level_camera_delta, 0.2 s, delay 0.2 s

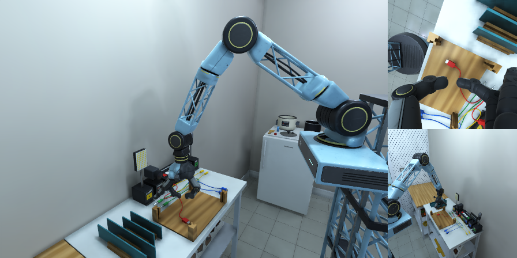R -45 575 839, 4 100 -8, -98 6 21, 16, tips 0 -21 158, 30 121 160, 0 19 160, -30 125 157. Camera 710, 0 28 96, 100 -1 0

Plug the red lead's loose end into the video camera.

R501510499499535491499t500500500i500504496m500500500r500500499
